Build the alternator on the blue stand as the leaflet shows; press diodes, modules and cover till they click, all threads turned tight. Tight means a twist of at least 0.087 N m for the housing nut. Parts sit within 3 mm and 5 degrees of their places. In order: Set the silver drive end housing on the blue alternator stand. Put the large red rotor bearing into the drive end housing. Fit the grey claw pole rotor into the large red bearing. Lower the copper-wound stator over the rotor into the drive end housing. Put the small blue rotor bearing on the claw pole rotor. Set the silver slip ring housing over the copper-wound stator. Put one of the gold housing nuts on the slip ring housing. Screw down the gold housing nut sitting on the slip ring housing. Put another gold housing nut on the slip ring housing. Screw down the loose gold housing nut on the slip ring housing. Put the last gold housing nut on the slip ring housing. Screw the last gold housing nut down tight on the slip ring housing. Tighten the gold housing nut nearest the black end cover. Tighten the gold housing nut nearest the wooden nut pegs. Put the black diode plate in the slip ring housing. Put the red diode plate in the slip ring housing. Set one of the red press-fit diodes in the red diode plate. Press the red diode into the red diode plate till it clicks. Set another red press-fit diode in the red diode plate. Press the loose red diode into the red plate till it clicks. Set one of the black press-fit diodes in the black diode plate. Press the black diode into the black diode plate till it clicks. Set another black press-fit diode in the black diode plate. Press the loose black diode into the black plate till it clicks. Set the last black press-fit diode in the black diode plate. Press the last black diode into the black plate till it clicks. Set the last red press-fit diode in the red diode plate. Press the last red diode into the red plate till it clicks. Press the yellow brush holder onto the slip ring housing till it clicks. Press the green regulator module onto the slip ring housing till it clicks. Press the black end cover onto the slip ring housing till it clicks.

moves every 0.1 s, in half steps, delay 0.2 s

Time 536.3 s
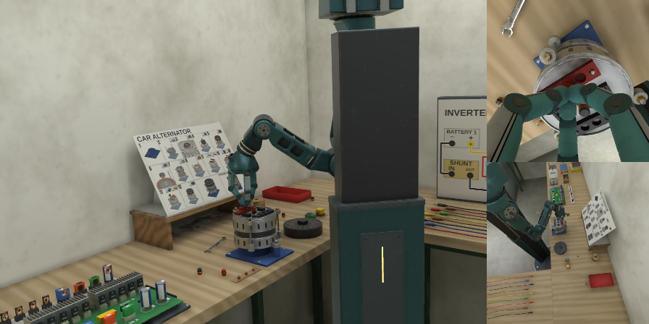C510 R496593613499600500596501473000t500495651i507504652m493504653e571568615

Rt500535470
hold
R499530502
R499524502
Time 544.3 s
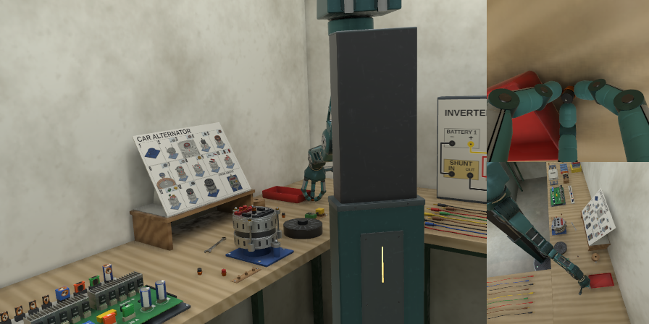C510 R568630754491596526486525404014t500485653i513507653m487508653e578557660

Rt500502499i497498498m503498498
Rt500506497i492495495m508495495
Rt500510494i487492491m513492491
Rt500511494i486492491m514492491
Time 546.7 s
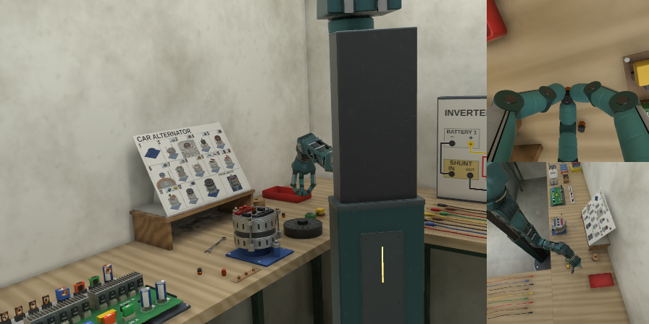C510 R550612709494598519503519402008t500488652i510506652m489506652e581568621

R456472392495478495500
R457474394495476495500
R455474394495472495500
R454474392494466493500
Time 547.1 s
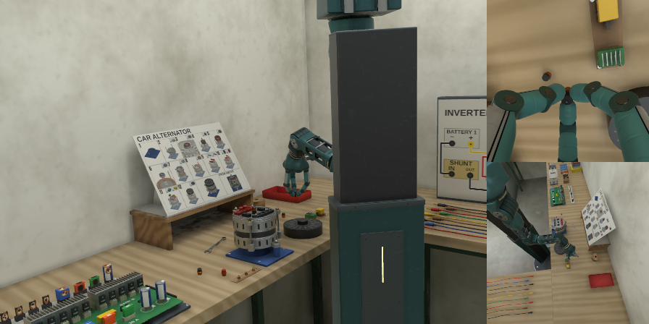C510 R541606686496599516518516403008t500488652i510506652m489506652e588568610

R454474392494462493500
R454476392494458493500i489494494m513491492
R456476392494454493500
R454476392495452495500
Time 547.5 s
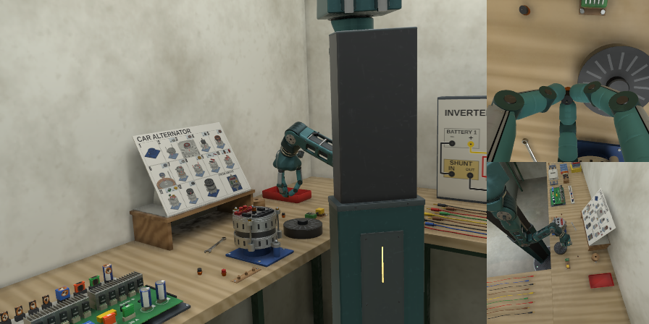C510 R532600662497599512545512411008t500488652i510506652m489506652e596567610

R454478390493450496500
R454478390492448494500
R454478390492450494500
R452480391493452496500
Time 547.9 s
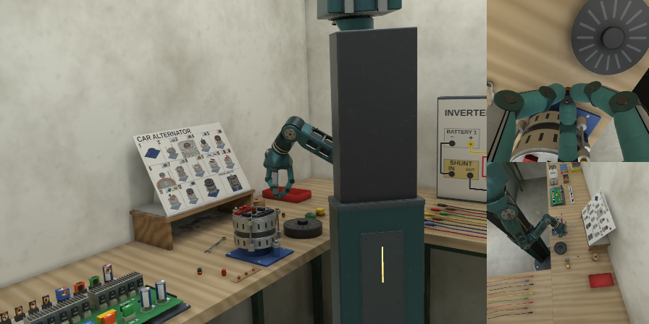C510 R523595638498600508574507433008t500488652i510506652m489506652e596567615

R451484389493454498500
R453486388493456498500
R455490394493460498500
R460496405493466498500
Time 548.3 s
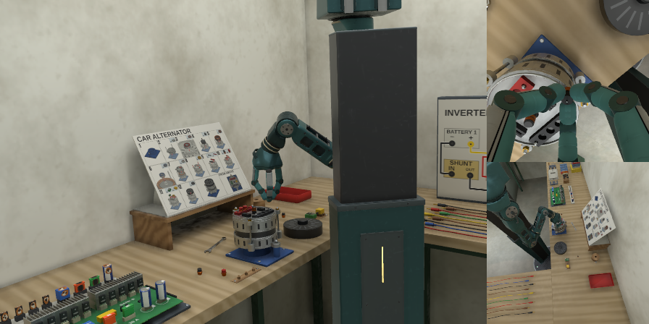C510 R513591615499600503593502462008t500488652i510506652m489506652e585568617

R469506430495474497500
R480514458496484499500
R490512480i488494494m513491492
Ri488494494m513491492
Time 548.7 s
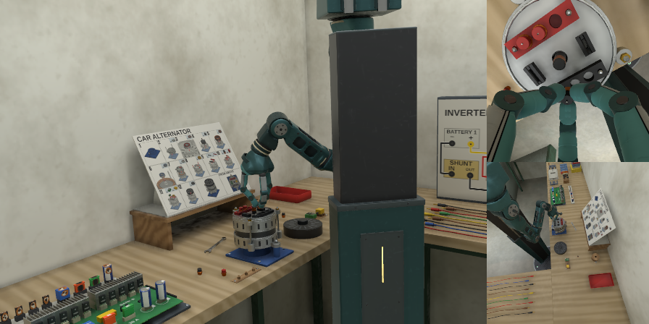C510 R507592599501600501598500481008t500488652i510506652m489506652e577568615

Ri488494494m513491492
Ri488495493m513491491
Ri488495493m513491491
R501502502499500502500i488495493m513491491
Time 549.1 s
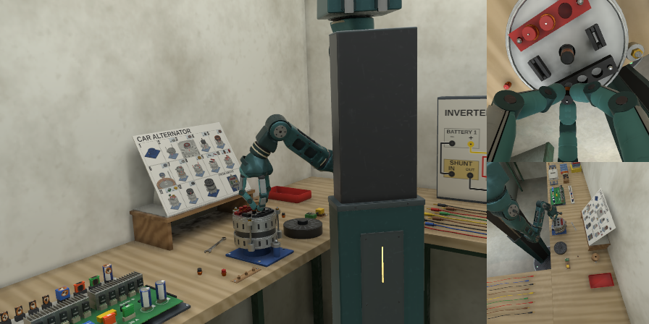C510 R507593598500600500598500482008t500488652i510506652m489506652e577568615

R501506504499500504500i489495494m513491492
R502504501i489495494m513491492
Ri489495494m513491492
R500500500i489495494m513491492
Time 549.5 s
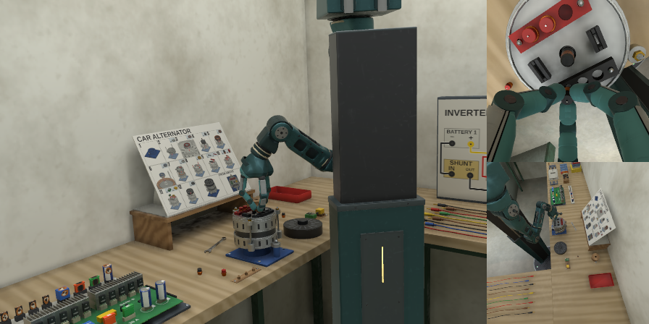C510 R507593599498600499598502482008t500488652i510506652m489506652e579568615

Ri489495494m513491492
Ri489495494m513491492
R500506500i489495494m513491492
R502510499i489495494m513491492
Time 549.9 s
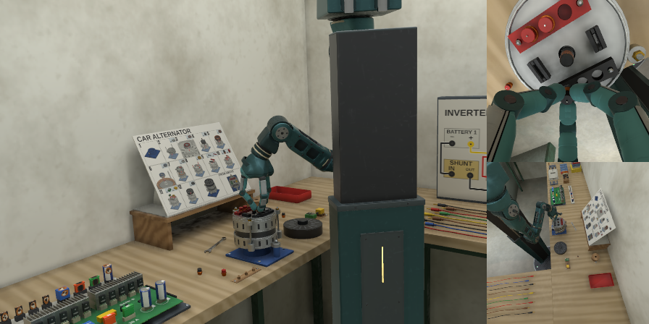C510 R507593598498600499598502482008t500488652i510506652m489506652e579568616

R502508499i489495494m513491492
Ri488495494m513491492
Ri488495494m513491492
Ri488495494m513491492
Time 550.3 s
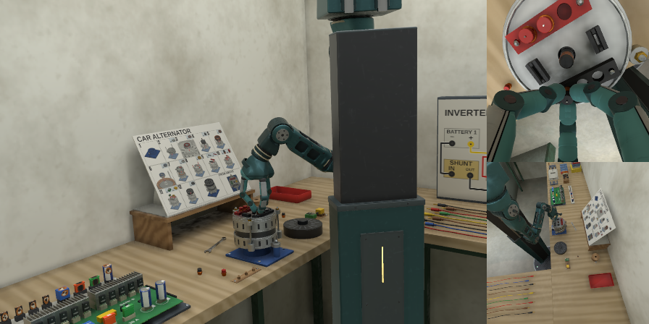C510 R507595598498600499598502481008t500488652i510506652m489506652e580568616

Rt500507496i491496495m510493494
R500500500t500502499i497499498m503497498
R500498500t500499500i501500500m499500500
Rt500499500i501501500m499501500
Rt500498500i502501500m499501500
Rt500498500i502501500m498501500
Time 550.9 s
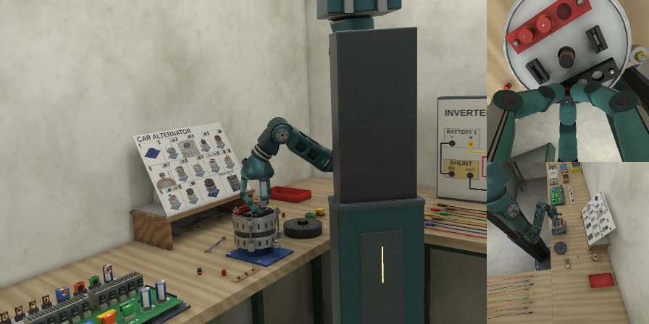C510 R507594598498600499598502482010t500487652i511506652m488507652e580568616

R500498500t500498500i502501500
R500490500
R500480500i502501500
R500474500t500499500
